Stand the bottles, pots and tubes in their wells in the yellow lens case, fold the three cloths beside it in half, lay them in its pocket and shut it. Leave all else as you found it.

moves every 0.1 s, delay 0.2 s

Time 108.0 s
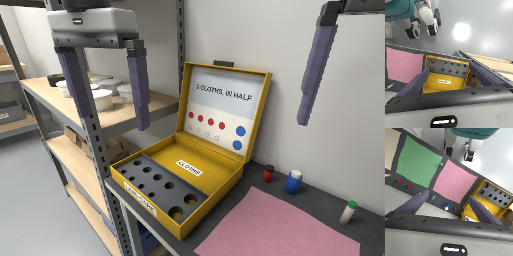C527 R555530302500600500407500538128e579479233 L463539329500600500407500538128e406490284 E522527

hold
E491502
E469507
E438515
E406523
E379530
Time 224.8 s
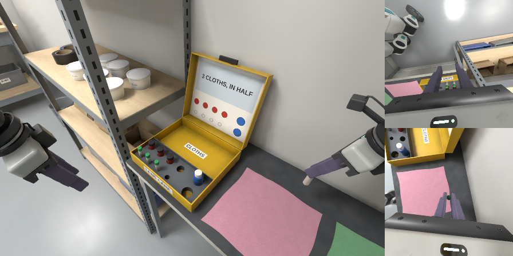C541 R573604325481593532586500552014e633532248 L431601314517597519426500567043e366542248 E503541

R450499512501495501500
R450499511501495500500
R449500509500495500500
R449499508500495501500
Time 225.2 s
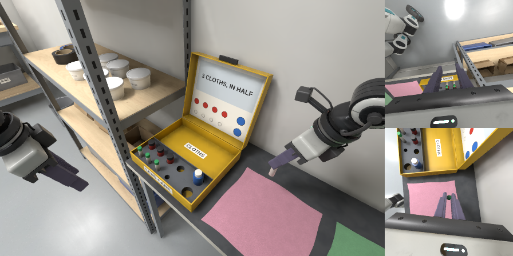C541 R551604331479593530581500558014e622529266 L431600314517597519426500567043e366542248 E503541

R448499506501495501500
R449499504501495500500e466495529
R449499505500495500500e463494527
R448499505500496501500e461497525
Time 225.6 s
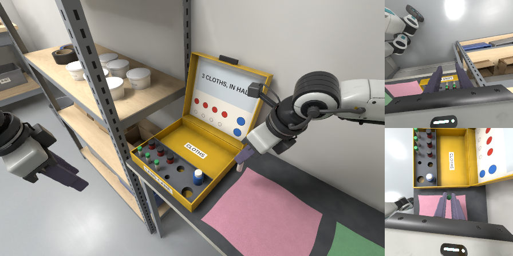C541 R526604334476593528576500565014e607528281 L431601314517597519426500567043e366542248 E503541

R448499504501496501500
R449499504501495501500
R449500504500495500500
R449501504500495500500
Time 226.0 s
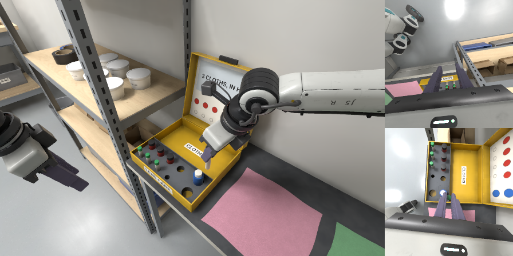C541 R505604336474593527572500569014e589527291 L431601314517597519426500567043e366542248 E503541

R452509504501496501500
R458518503501497501500
R475525502501498501500
R491528501e490511502
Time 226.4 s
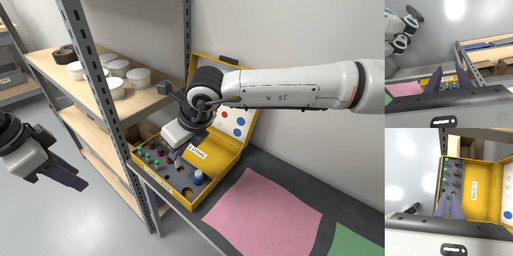C541 R483607337473593525567500574014e570531297 L431601314517597519426500567043e366542248 E503541

R500523501e497509501
R501514500
R501507500
hold
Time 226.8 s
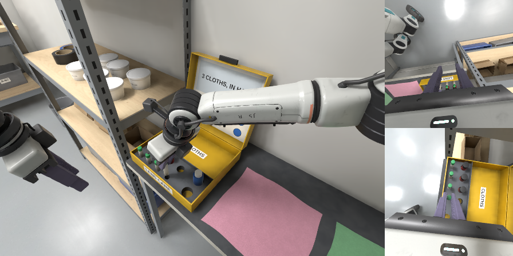C541 R479617337472593525566500575014e567536297 L431601314518597519426500567043e366542248 E503541

hold
hold
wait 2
R501501499
R501503499
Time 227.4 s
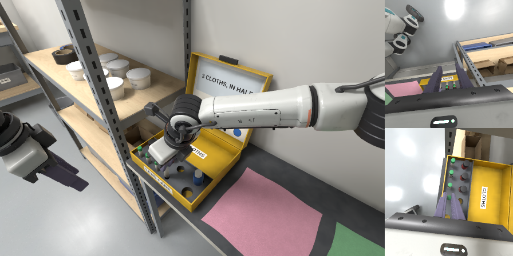C541 R479618338472593525566500575014e567536297 L431601314518597519426500567043e366542248 E503541

R500504499
R500504500
R500504500
R500505500
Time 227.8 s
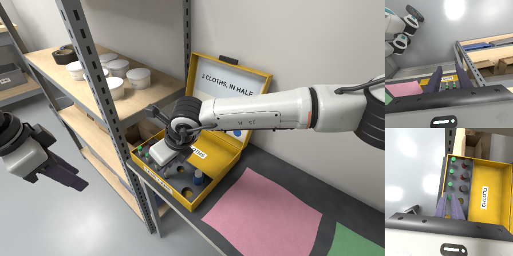C541 R479620337472593525567500575014e567537297 L431601314518597519426500567043e366542248 E503541

R500505500
R500505500
R500506500
R500506500
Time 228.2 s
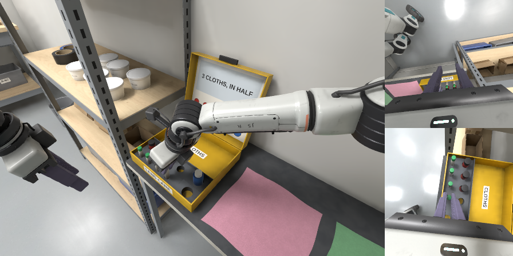C541 R479622337472593525566500575014e567538297 L431601314518597519426500567043e366542248 E503541

R500506500
R500505500
R500504500
hold
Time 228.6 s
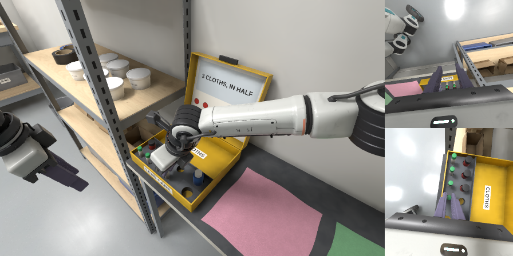C541 R479624337472593525566500575014e567540297 L431601314518597519426500567043e366542248 E503541

hold
hold
R500500500500500500510
R500500500500500500507
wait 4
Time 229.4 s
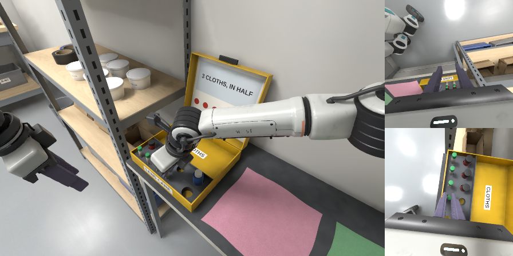C541 R479625337472593525566500575018e567540297 L431601314518597519426500567043e366542248 E503541

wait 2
R500491500
R501481500
R508472500500501500500
R519469499500504499500
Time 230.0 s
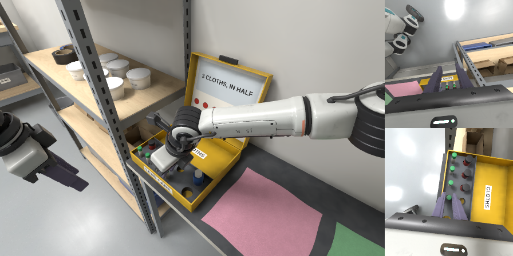C541 R479622337472593525566500575021e567538297 L431601314518597519426500567043e366542248 E503541

R538477498500509500500
R553490496500512500503
R561498496499513500500e548490485
R561500496499514500500e546492482
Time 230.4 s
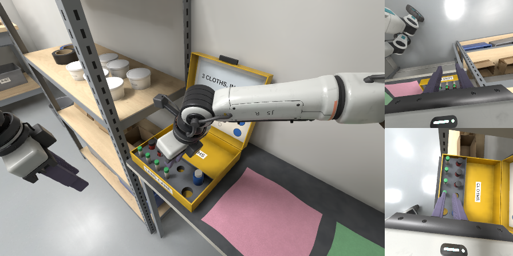C541 R495611336475592529575500566021e581531294 L431601314518597519426500567043e366542248 E503541

R561501496500514500500e544495479
R562502496499514499500
R562501496499514499500
R561501495500513499500
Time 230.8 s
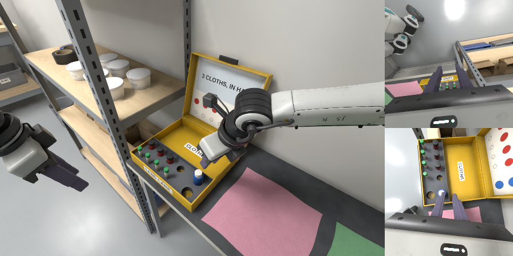C541 R522611335481592533587500549024e602528285 L431601314518596519426500567043e366542248 E503541

R561501494500514499503e538501467
R561500492499515500500e535500464
R560500488499515500500e533502461
R559500484500515499500e531505458
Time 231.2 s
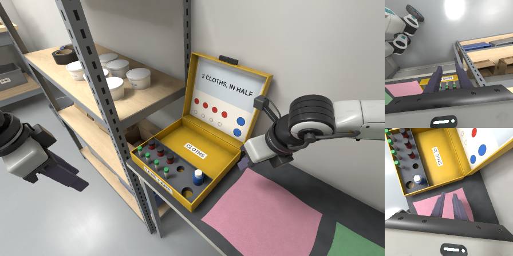C541 R546611332488592536595500532024e619529270 L431601314518597519426500567043e366542248 E503541

R558500480500516499500e528506455
R557501477500516499503e525508452
R556500475500516499500
R555500472499517500500
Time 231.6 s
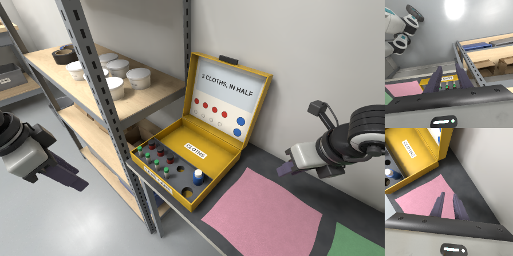C541 R572611325496592538600501508030e632532249 L431600314518597519426500567043e366542248 E503541

R554500470499517500500
R553500469500517499500
R552500468500517499500
R551501466499517499503
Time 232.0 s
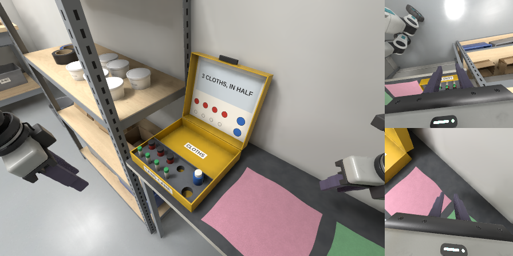C541 R599611310507592538598501480030e638539224 L431600314518596519426500567043e366542248 E503541

R551501464499517499500e493519448
R550500464500517499504
R549500463500517500500
R549500461499517499506
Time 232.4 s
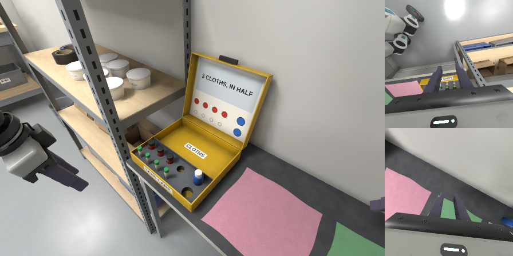C541 R619611297516592535591501458030e635548200 L431601314518597519426500567043e366542248 E503541

R548500461499517499500e483512463
R548500461500517499500e482511468
R548500461500518499500e483509473
R547500460500518500500e484507478
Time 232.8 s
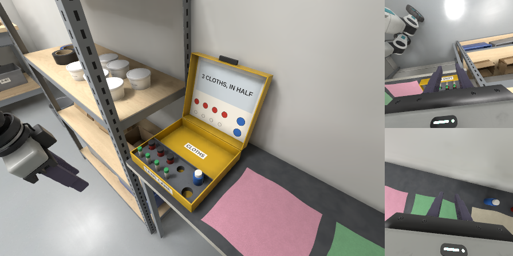C541 R644611277525592529575500434036e628553183 L431601314518597519426500567043e366542248 E503541

R547500460500517500500e486504482
R547500460499517499503e488503484
R547500460499517499500e491502489
R547500460500517499504e493502492
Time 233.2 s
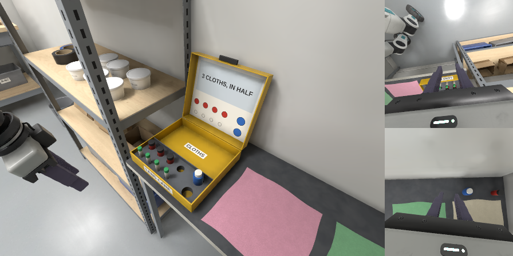C541 R665611260532592521554501416036e621556174 L431601314518597519426500567043e366542248 E503541

R547499460500517499500e496501495
R546500460500517499500e499500499
R546502460499517499500e502499502
R545505462499517499500e504500505
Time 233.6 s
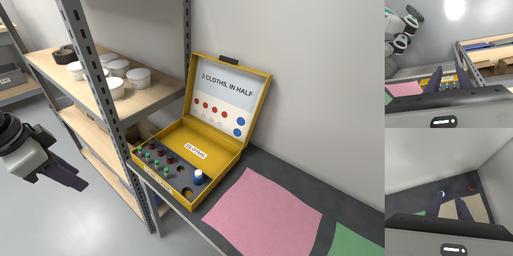C541 R685611242536592513531501405040e619556171 L431601314518597519426500567043e366542248 E503541

R535513474500513499500
R523521487500507499500
R512521496499503499500
R504515501
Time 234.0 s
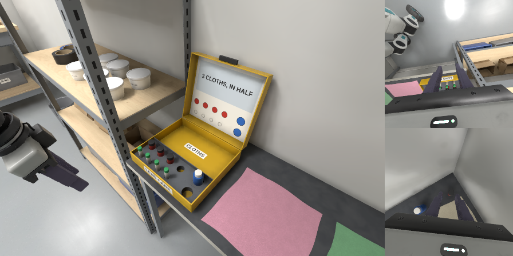C541 R700615230538592506513501401040e621557174 L431601314518597519426500567043e366542248 E503541

R501507502500500499500
hold
hold
hold
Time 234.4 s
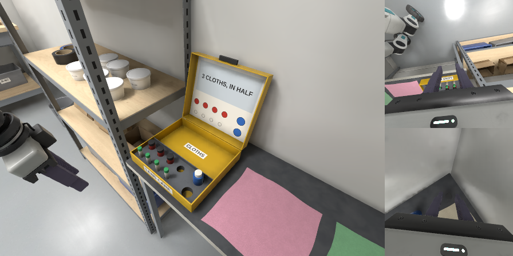C541 R702621230539592504511500401040e622557175 L431601314518597519426500567043e366542248 E503541

hold
R500503500
R501507500
R501511500
R501514501e500505502
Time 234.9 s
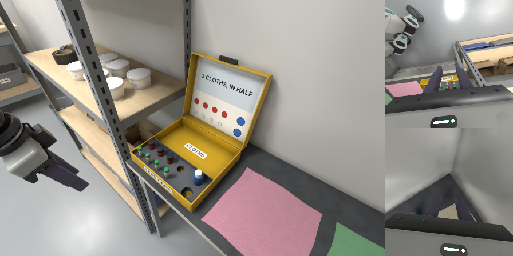C541 R702622230539592504511500401040e622557175 L431601314518597519426500567043e366542248 E503541

R501514500e499507502
R500513500
R500510499
R501505500
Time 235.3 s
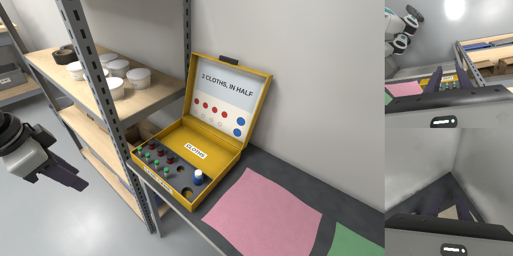C541 R703629230539592504511500401040e621560176 L431601314518597519426500567043e366542248 E503541

R500502500
hold
R500500500500500500496
hold
R500500500
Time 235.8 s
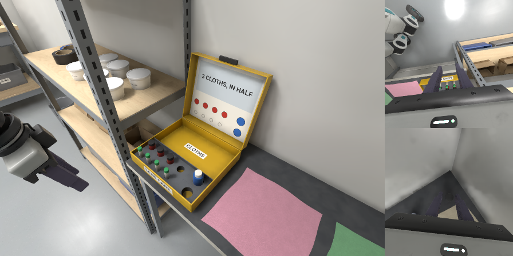C541 R703630230539592504511500401040e622560176 L431601314518597519426500567043e366542248 E503541

R500500500500500500496
hold
R500500500500500500496
hold
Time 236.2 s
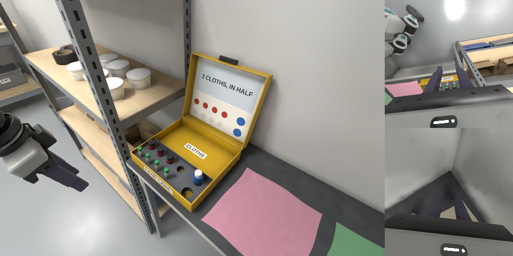C541 R703630230539592504511500401032e622560176 L431601314518597519426500567043e366542248 E503541

R500500500500500500496
hold
R500500500500500500496
hold
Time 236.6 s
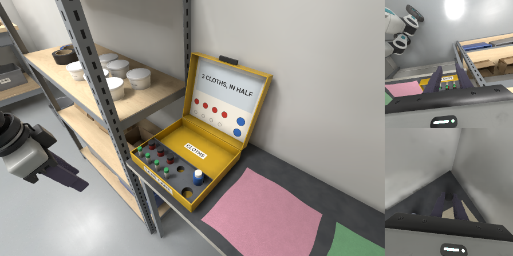C541 R703630230539592504511500401024e622560176 L431601314518597519426500567043e366542248 E503541

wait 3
R500491500
R500480500
R499467500e500493497
R497458503500499500500e500493497
R483461514500494500500e499491495
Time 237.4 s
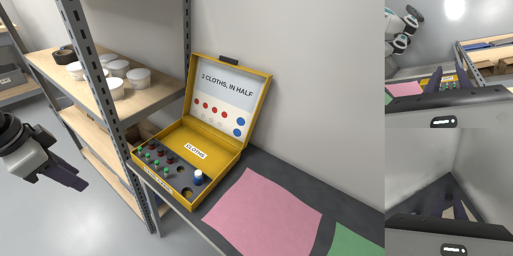C541 R703624230539592504512500401024e622558175 L431601314518597519426500567043e366542248 E503541

R469469527500489500500e498494495
R459482535499485500500e498498497
R454494539500483501500e498500498
R452500541500482501500e500500500
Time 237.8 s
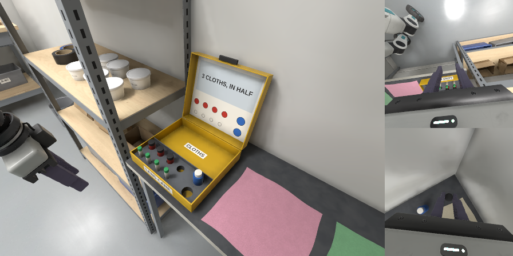C541 R693608238539592509523500403024e621555173 L431600314518597519426500567043e366542248 E503541

R451502541500482501500e502500502
R451502541500482501500e505500506
R451501541500482501500e508499510
R451500541500482501500e511497514
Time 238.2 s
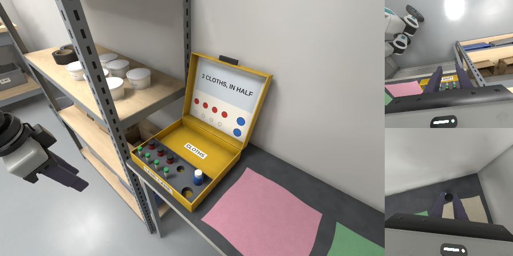C541 R672607256535592518548499412024e622555174 L431601314518597519426500567043e366542248 E503541

R451500541501483501500e512496517
R451501541501483501500e514496522
R452500540500482501500e516494527
R451500540500482501500e517492531
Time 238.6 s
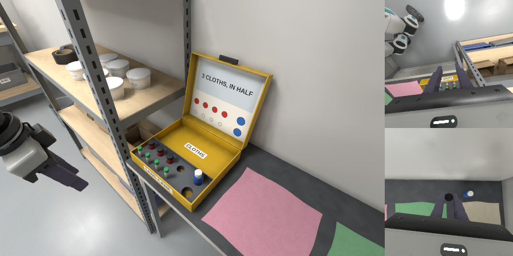C541 R650607274529592527570499428024e627553182 L431601314518597519426500567043e366542248 E503541

R451500540500482501500
R451500540501482501500
R451500539501483501500
R451500539500483500500
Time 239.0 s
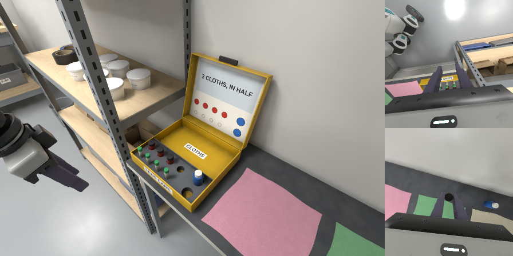C541 R626608294519592534588499453024e635548199 L431601314518597519426500567043e366542248 E503541

R451500539500482500500
R450500538501482501500
R449499536501483501500
R448498534501483501500
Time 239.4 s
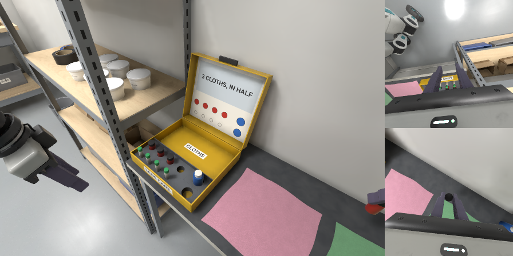C541 R607608308510592537597499475024e638540222 L431601314517597519426500567043e366542248 E503541

R446499532500482501500e489483552
R445499529500483500500e484485553
R444498526501483500500e481488549
R442500523501483501500e477489546
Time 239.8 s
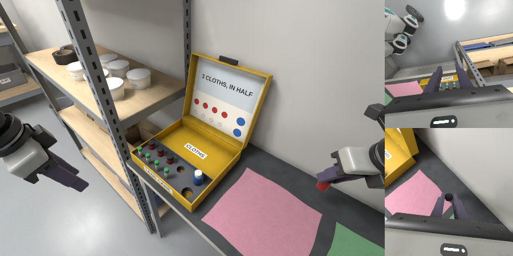C541 R583607323500592538600500501024e633532247 L431601314518597519426500567043e366542248 E503541

R442499521501484501500e474492544
R441499519500484500500e472496542
R440499516500484501500e468496540
R439499514501485501500e466496536
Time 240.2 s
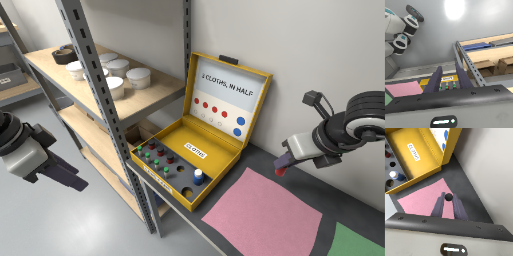C541 R557607333490592537596500526024e621529267 L431601314518597519426500567043e366542248 E503541

R439498513501485501500e463498534
R439499511501485500500e462501531
R439499510501485500500e460502528
R440499510500485501500e458504525
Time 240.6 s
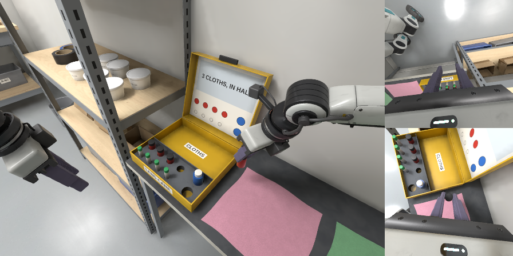C541 R526607340481592533586500551024e604528283 L431601314517597519426500567043e366542248 E503541

R440500511500485501500e456505522
R441506511501485501500
R445513509501486501500
R465523506501492500500
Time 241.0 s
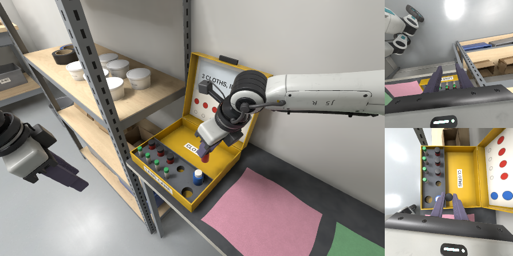C541 R499608344473592528572500569024e584530294 L431601314517597519426500567043e366542248 E503541

R486530503501497500500
R498526501
R502518501
R501508501
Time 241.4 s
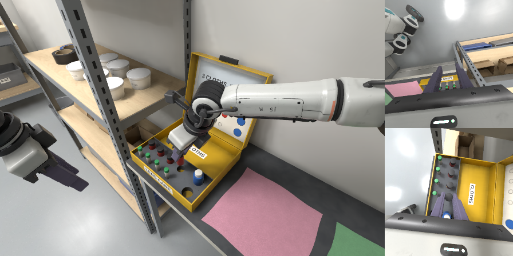C541 R489618345471592526566500575024e575538296 L432601314518597519426500567043e366542248 E503541

hold
hold
R501500500
hold
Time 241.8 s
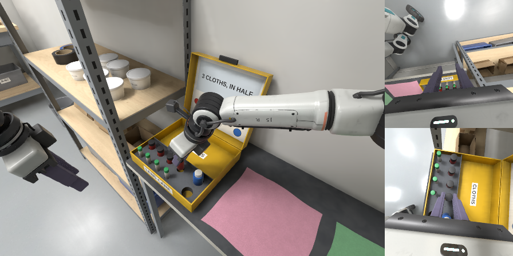C541 R490621346471592526566500575024e575539296 L431601314518597519426500567043e366542248 E503541

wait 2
R500500499
R500501499
R500503499
R500504499
R499504499
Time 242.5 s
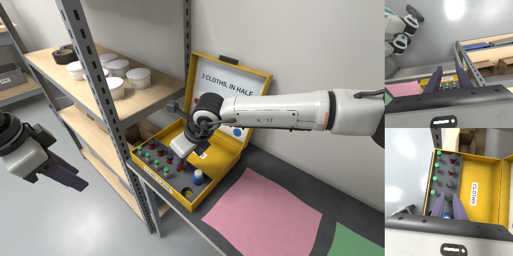C541 R490621345471592526566500575024e575539296 L431601314518597519426500567043e366542248 E503541

R499504500
R500505500
R500505500
R500506500
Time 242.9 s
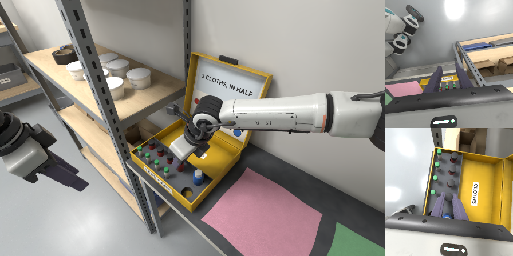C541 R490623345471592526566500575024e574540296 L431601314518597519426500567043e366542248 E503541

R500506500
R500506500
R500505500
R500504500
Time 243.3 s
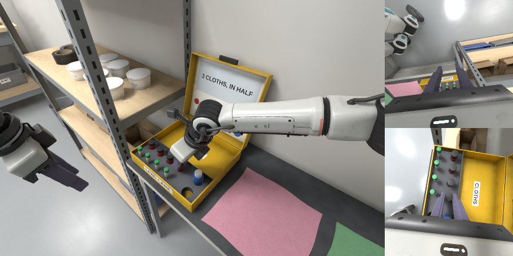C541 R490626345471592526566500575024e574542297 L431601314518597519426500567043e366542248 E503541

R500504500
R500503500
hold
hold
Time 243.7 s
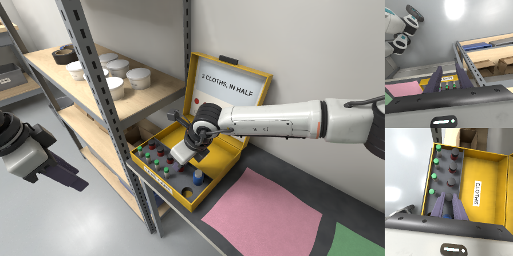C541 R490628345471592526566500575024e574543297 L431601314518597519426500567043e366542248 E503541

R500500500500500500510
R500500500500500500506
hold
hold
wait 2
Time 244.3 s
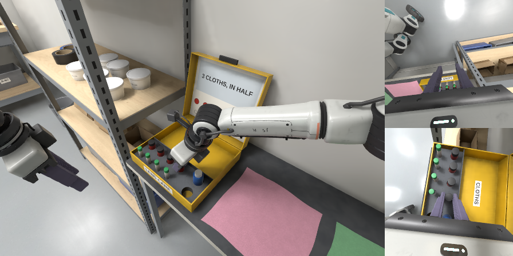C541 R490628345471592526566500575034e574543297 L431601314518597519426500567043e366542248 E503541

hold
hold
R500493500
R500484500
R502472500
